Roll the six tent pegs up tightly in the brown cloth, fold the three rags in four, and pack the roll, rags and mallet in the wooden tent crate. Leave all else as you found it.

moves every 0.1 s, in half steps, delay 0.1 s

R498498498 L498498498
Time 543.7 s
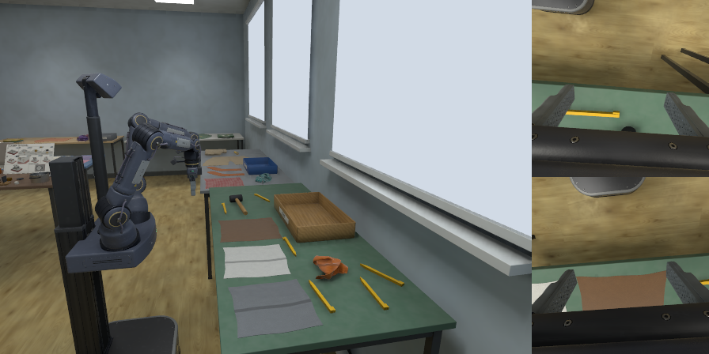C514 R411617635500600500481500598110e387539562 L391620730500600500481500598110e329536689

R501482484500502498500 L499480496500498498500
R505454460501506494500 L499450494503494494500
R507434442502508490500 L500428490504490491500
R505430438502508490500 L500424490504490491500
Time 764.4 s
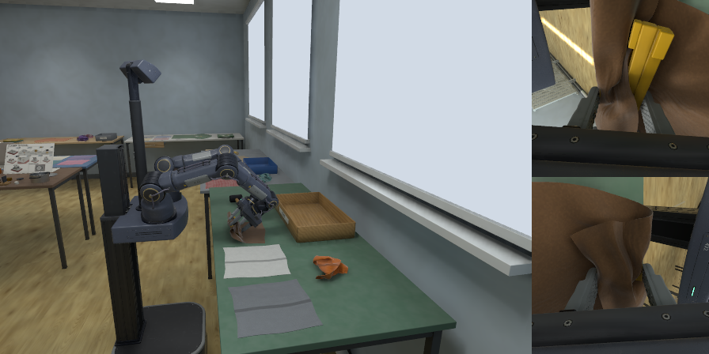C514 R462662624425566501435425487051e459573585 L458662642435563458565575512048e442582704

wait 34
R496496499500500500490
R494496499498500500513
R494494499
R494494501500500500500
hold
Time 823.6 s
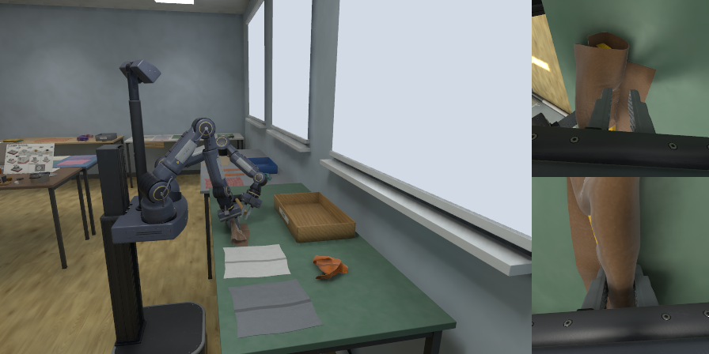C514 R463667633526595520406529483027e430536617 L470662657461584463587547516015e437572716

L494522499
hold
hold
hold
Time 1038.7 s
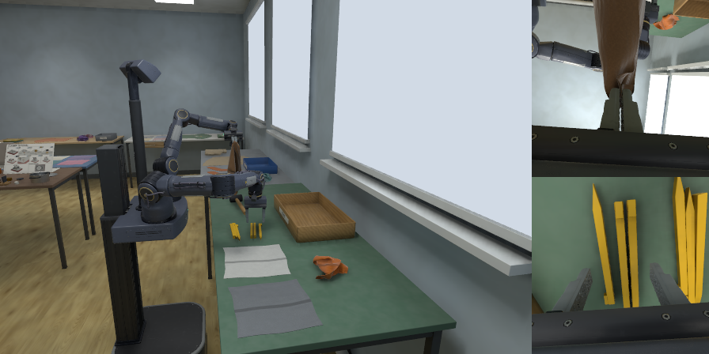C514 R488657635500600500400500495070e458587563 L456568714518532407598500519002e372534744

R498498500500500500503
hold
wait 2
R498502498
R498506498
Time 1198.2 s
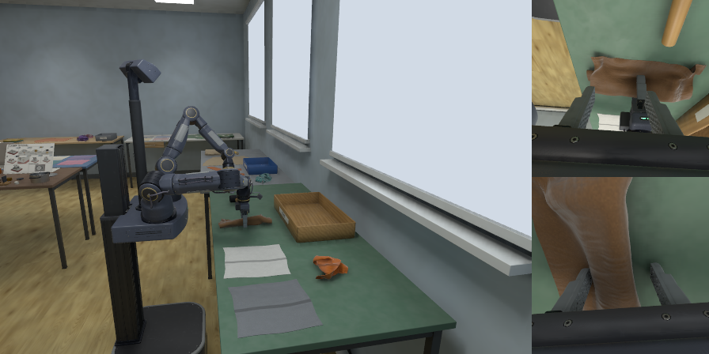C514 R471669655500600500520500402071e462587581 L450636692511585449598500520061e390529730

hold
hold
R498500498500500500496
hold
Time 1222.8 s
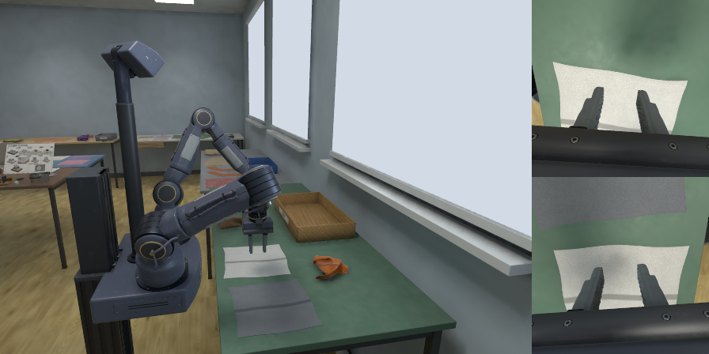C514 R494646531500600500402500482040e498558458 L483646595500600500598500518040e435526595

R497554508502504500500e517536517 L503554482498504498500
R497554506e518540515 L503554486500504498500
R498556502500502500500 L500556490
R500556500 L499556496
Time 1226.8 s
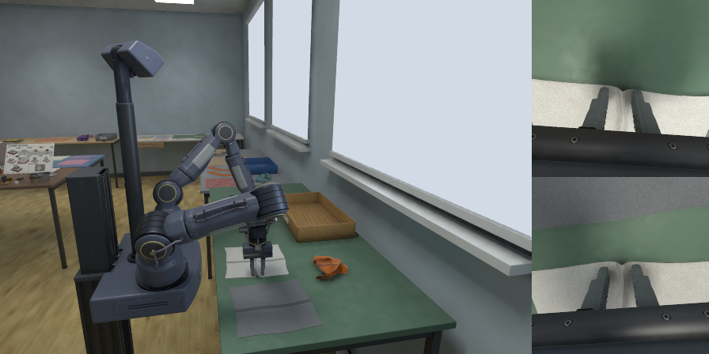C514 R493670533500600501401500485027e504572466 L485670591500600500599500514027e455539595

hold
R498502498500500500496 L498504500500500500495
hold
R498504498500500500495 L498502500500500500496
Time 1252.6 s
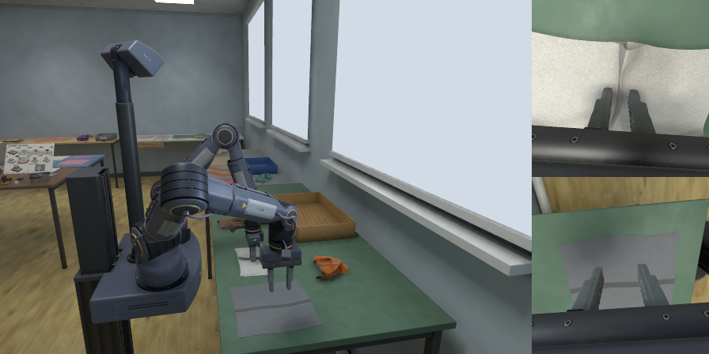C514 R512636458500600501402500480041e460545408 L487670562500600500481500598020e462537564

hold
L497502504500500500495
hold
L498504502
hold
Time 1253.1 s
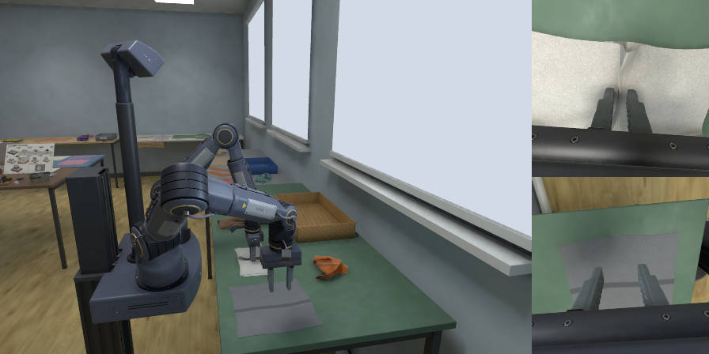C514 R512636458500600501402500480041e460545408 L487670562500600500481500598015e462537564

L496504501500498500496
hold
L496504501500500500500
hold
L498502502500500500496
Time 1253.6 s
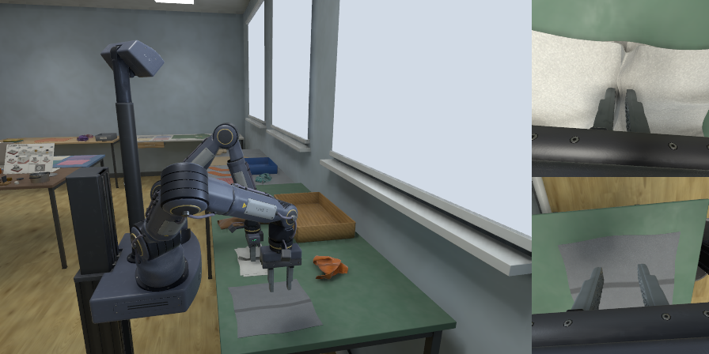C514 R512636458500600501402500480041e460545408 L487670562501600500480500598012e462537564

hold
L498504502
hold
L497504504500500500497
hold
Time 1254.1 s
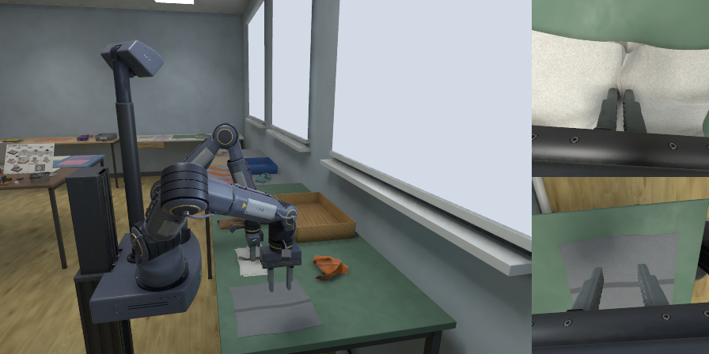C514 R512636458500600501402500480041e460545408 L487670562501600500480500598007e462537564

L496504501500500500505
hold
L498504502500500500495
hold
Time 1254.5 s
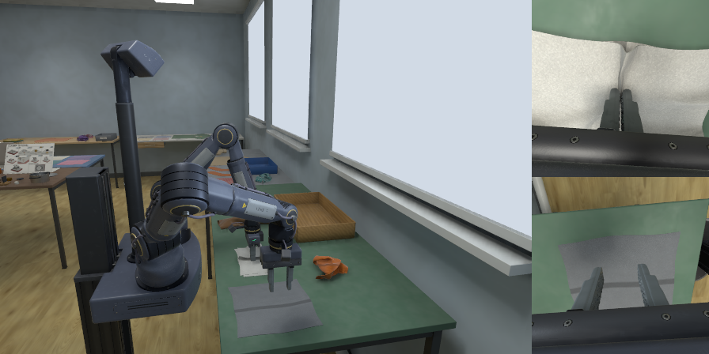C514 R512636458500600501402500480041e460545408 L487670562501600500480500598004e462537564

hold
hold
L496502501
hold
L498504502
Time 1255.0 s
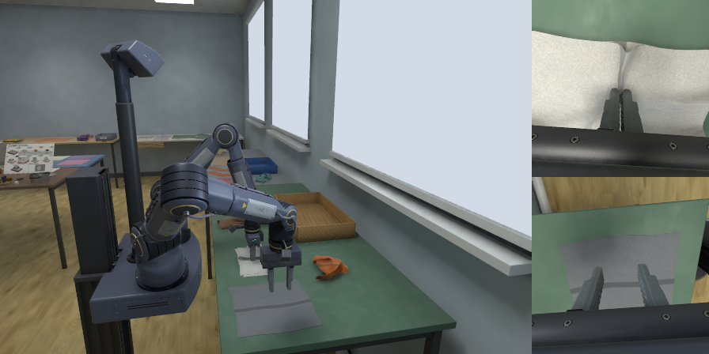C514 R512636458500600501402500480041e460545408 L487670562501600500481500598002e462537564

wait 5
L498504502500500500510
L497502504500500500506
hold
hold
hold
hold
L496504501500500500504
hold
L495502503
hold
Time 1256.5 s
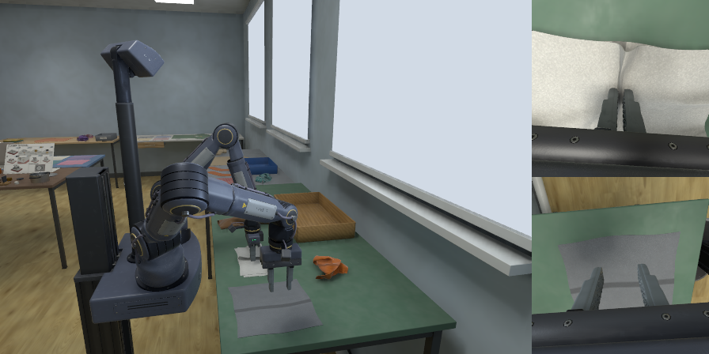C514 R512636458500600501402500480041e460545408 L487670562501600500481500598006e462537564

hold
hold
L498502502500500500504
hold
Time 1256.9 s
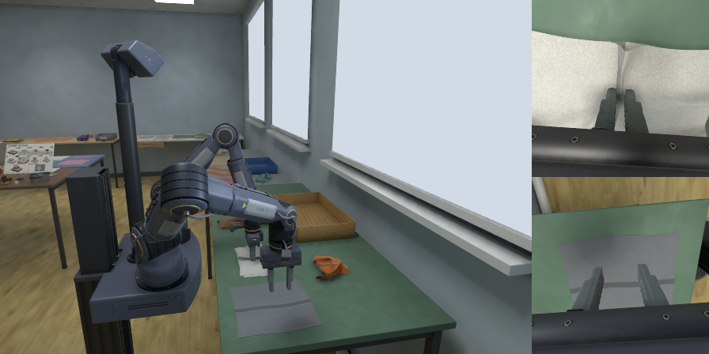C514 R512636458500600501402500480041e460545408 L487670562501600500481500598010e462537564

L497502504500500500505
hold
hold
hold
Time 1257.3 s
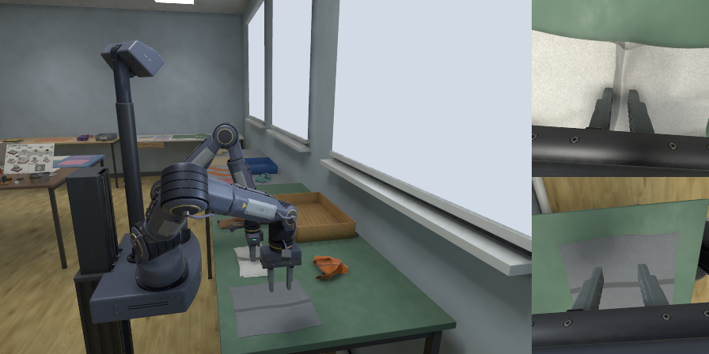C514 R512636458500600501402500480041e460545408 L487670563501600500481500598018e462537564

L497504504500500500504
hold
L497502504500500500505
hold
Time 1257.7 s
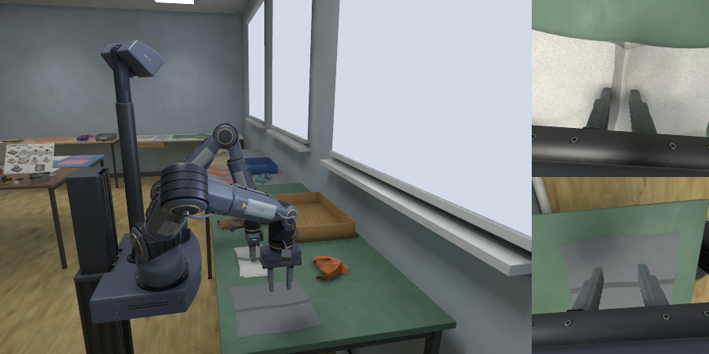C514 R512636458500600501402500480041e460545408 L487670563501600500481500598026e462537564

L495502503500500500504
L495502503
L497502504500500500504
L497502504
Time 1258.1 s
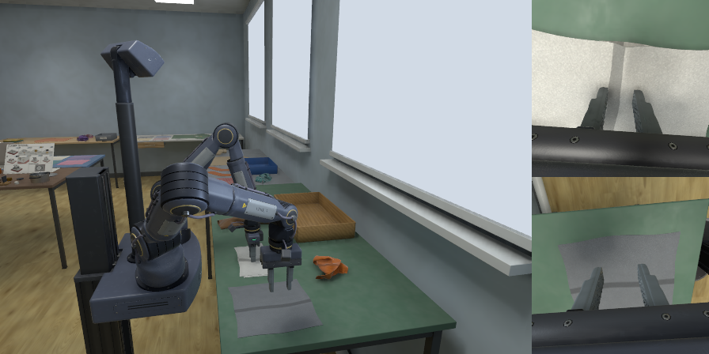C514 R512636458500600501402500480041e460545408 L487670563501600500481500598033e462537565

hold
L495504503
hold
L497502504
hold
hold
L496502501
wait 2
R498496502 L498470498500500502506
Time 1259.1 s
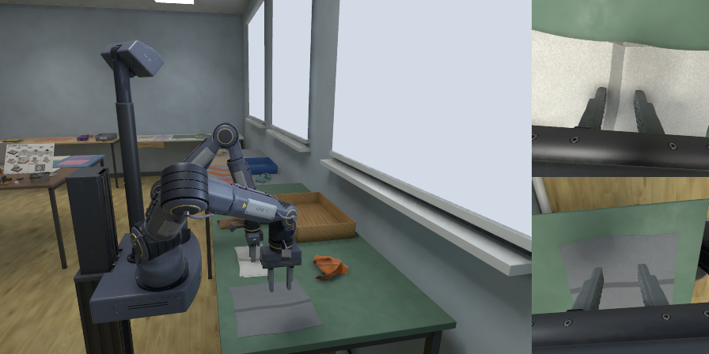C514 R512636458500600501402500480041e460545408 L487670563501600500481500598033e462537565

L498446491502498502508
L503442474
L508454455500500500510
L516462448
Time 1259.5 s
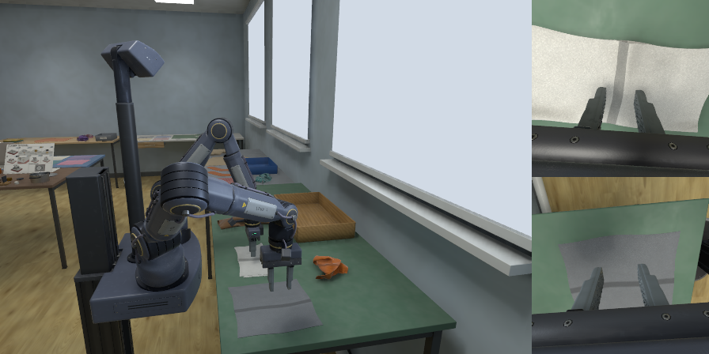C514 R512636458500600501402500480041e460545408 L487662561500600500480500598037e456531563

L516466444
L513478441
L513492441
L513506439
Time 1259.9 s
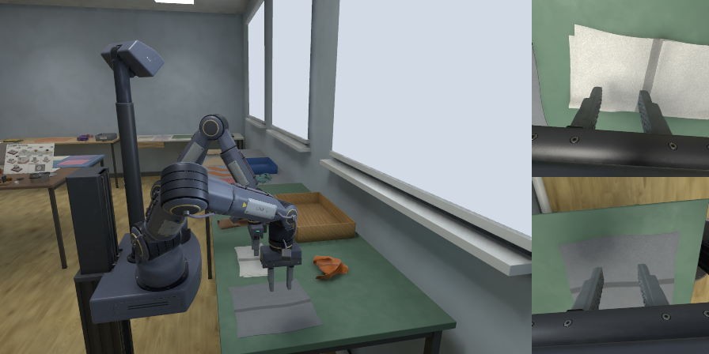C514 R512636458500600501402500480041e460545408 L491655549500600500480500598044e452529556

L511514441
L505514460
hold
hold
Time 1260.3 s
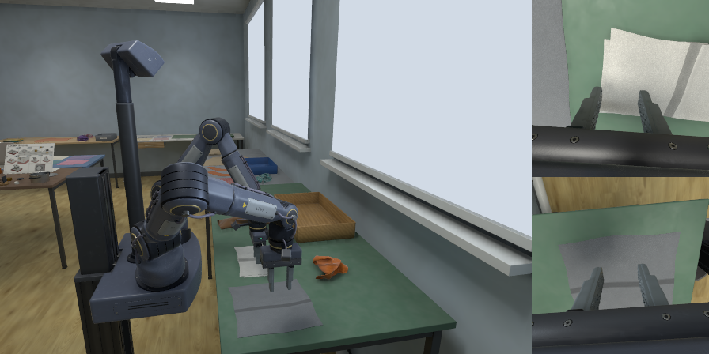C514 R512636457500600501402500480041e460545408 L493657537499600501480499598044e454531548

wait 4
L498500502
hold
hold
hold
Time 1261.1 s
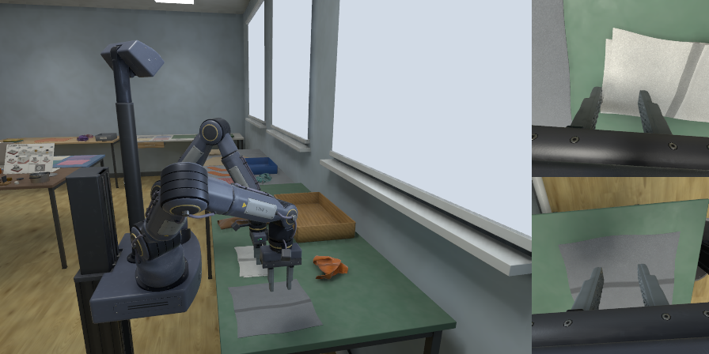C514 R512636458500600501402500480041e460545408 L493657537500600500480500598044e454532548

L494520501502500500500
L488540498504500501496
L487550496504500501500
L487546496504500499500
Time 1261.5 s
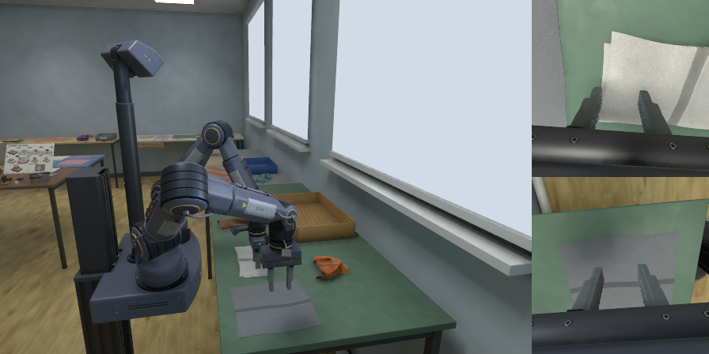C514 R512636458500600501402500480041e460545408 L492663537499600502480498598044e457534545

L490528498
hold
hold
hold
hold
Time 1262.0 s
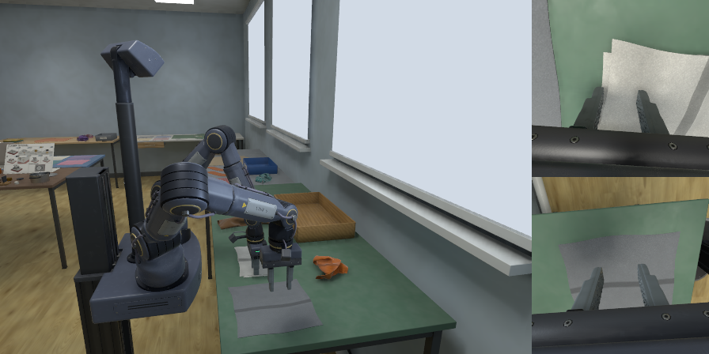C514 R512636458500600501402500480041e460545408 L491668536500600504480496598040e459538541

hold
L498500502
L498504502
L498506502
L500506500
L500504500500502502500
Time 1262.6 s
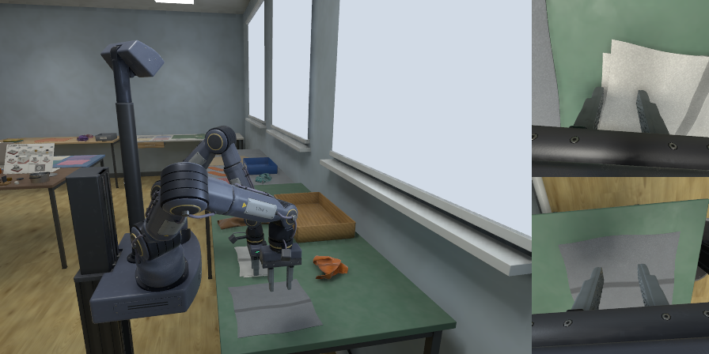C514 R512636458500600501402500480041e460545408 L491669536500600504480496598040e460539541

L498504502
L498504502
hold
hold
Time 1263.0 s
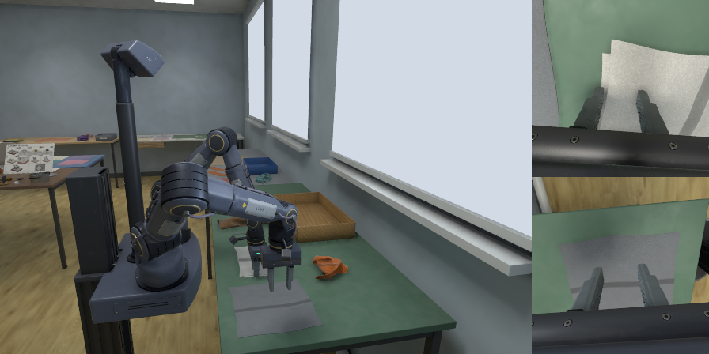C514 R512636458500600501402500480041e460545408 L491670536499600504481496598040e461540541

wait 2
L498502502
L498504502
L498504502500500500496
hold
L498502502500500500492
L497502504
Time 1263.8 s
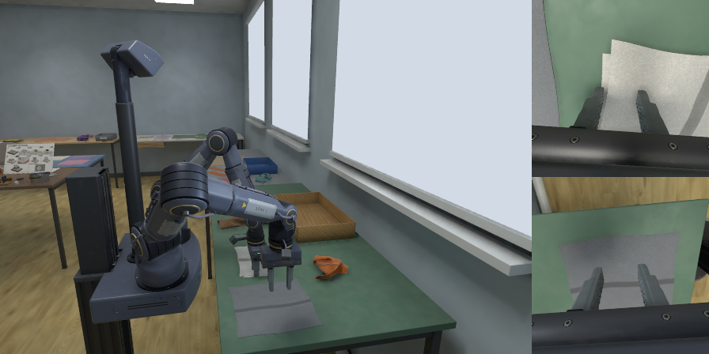C514 R512636458500600501402500480041e460545408 L491670536499600503481497598033e461540542

L497502506502500500495
L497502506
L497504506502500500496
L497504508
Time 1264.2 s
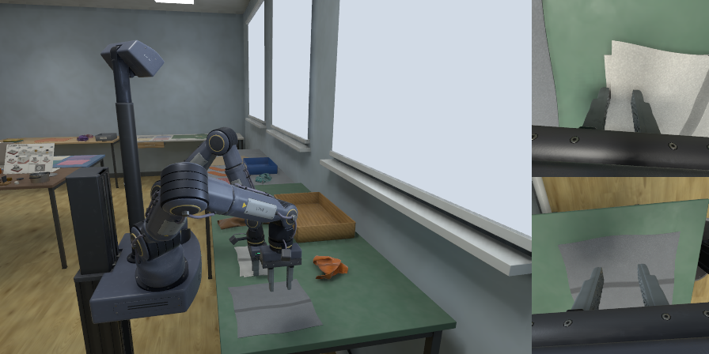C514 R512636458500600501402500480041e460545408 L491670536499600504481496598023e461540542

L497504508502500500496
L497502508
L497502508502500500495
hold
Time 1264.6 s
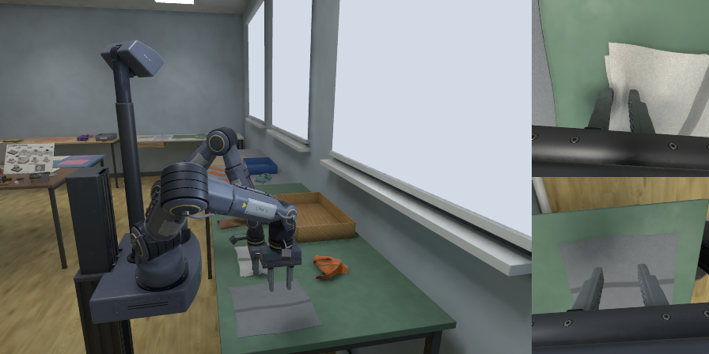C514 R512636458500600501402500480041e460545408 L491670537499600504481496598015e461540542

L495504505502500500496
L495504505
L495504507502500500497
L497504508
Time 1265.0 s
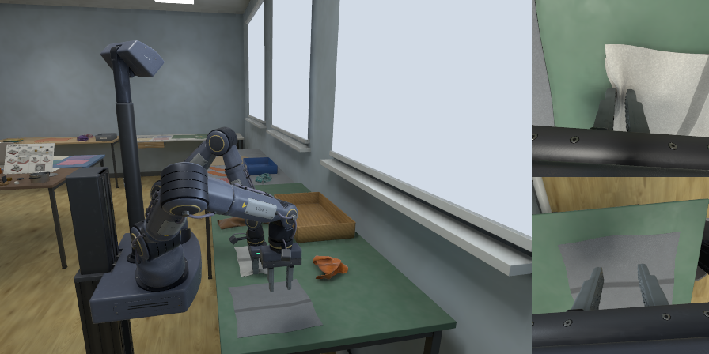C514 R512636458500600501402500480041e460545408 L491670538499600505481495598008e461540541

L497504508502498500497
L497502508
L497504508502500500500
hold
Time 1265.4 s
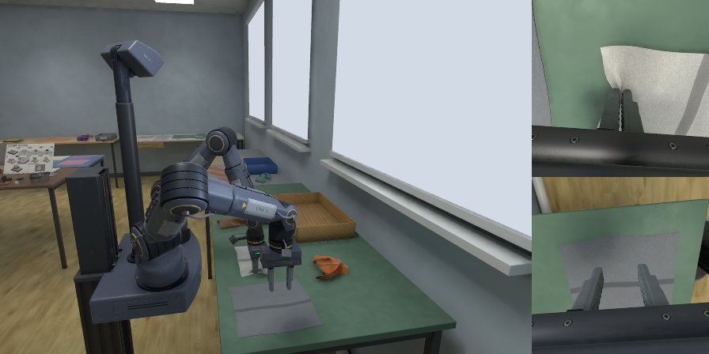C514 R512636458500600501402500480041e460545408 L491670538499600506480494598003e461540541

L495504507502500500500
L495504507
L497502508
hold
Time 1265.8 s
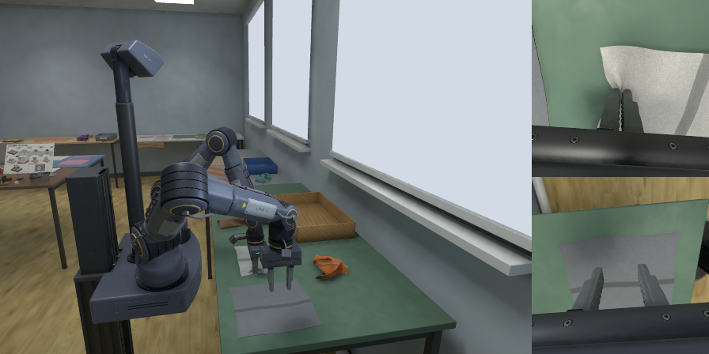C514 R512636458500600501402500480041e460545408 L490670539499600507481493598003e461540541

L497504506
hold
hold
L497504504502500500497
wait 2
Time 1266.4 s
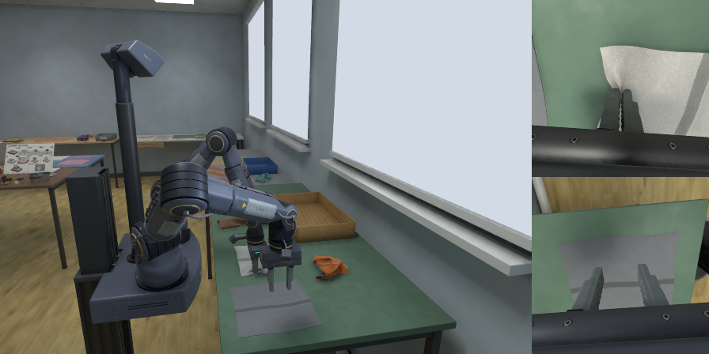C514 R512636458500600501402500480041e460545408 L490670539498600507481493598003e461540541

hold
hold
hold
hold
R498496502 L497486508496500499500
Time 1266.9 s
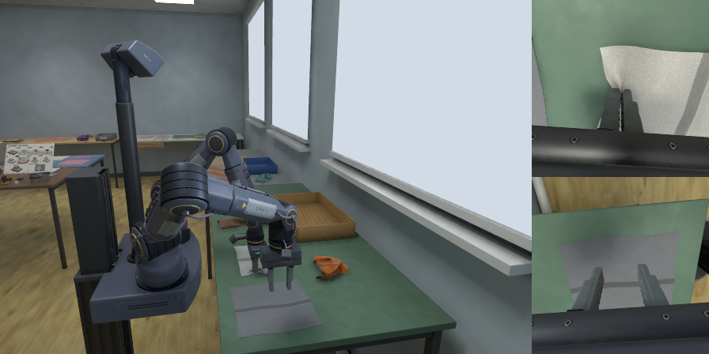C514 R512636458500600501402500480041e460545408 L490670539498600507481493598002e461540540

L494476513490500498500
L493470517486498497500
R498498502 L494470519486500497500
L494470521486500497500
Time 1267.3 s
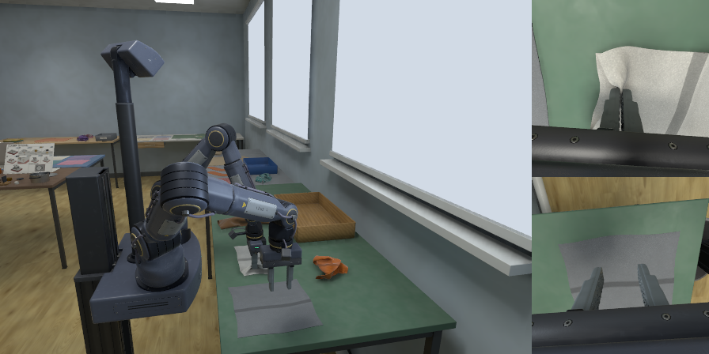C514 R512636458500600501402500480041e460545408 L490666541499600501480498598002e459536548

L494472523488500498500
L493472525486500497500
L493474525486500497500
L491478527486500497500
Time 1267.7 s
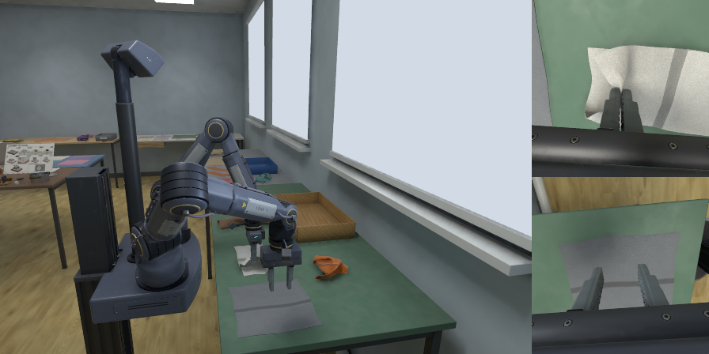C514 R512636458500600501402500480041e460545408 L489660546501600492480508598002e456531561

L493480529485500495500
L493484529485500495500
L492488531484500497500
L490490533484500497500
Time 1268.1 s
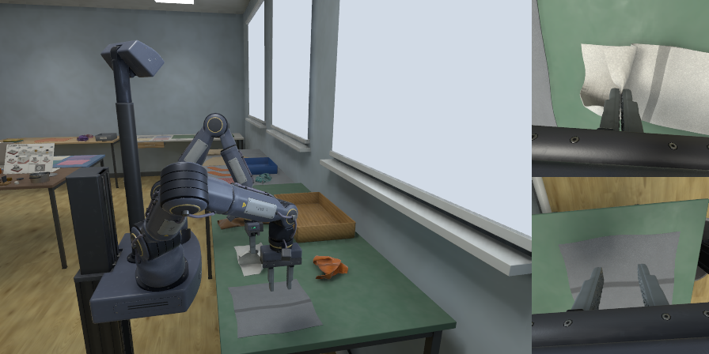C514 R512636458500600501402500480041e460545408 L488656552504598481481519596002e451529576

L490488535484500497500
L492488533484500497500
L493490529486500497500
L494494519490500498500
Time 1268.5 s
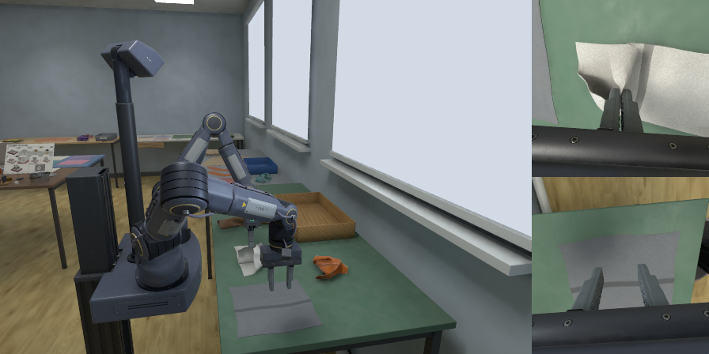C514 R512636458500600501402500480041e460545408 L486654559506595470481530593002e446530590

hold
hold
hold
hold
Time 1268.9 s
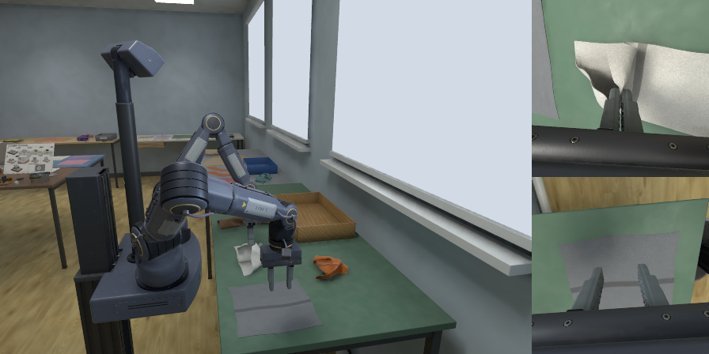C514 R512636458500600501402500480041e460545408 L486653561506594466482535592002e444531595

hold
hold
R484502532502500500497
R470506564504500501500
R466506577504500501500
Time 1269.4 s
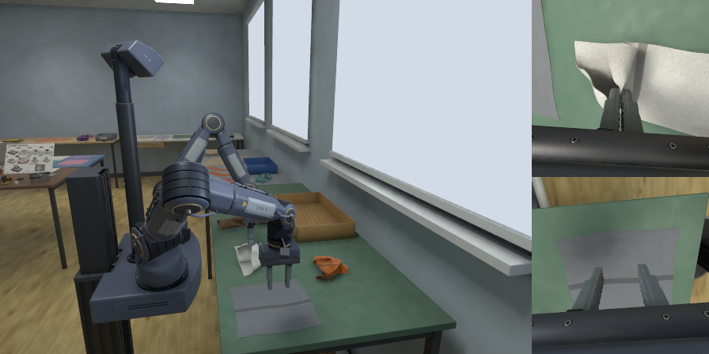C514 R510636462499600501402500480041e461545409 L486653561506594466482534592002e444531595

R466508577504500501500e535508519
R466508577506500501500
R466508577506500501500
R466508575506500501500 L498498500
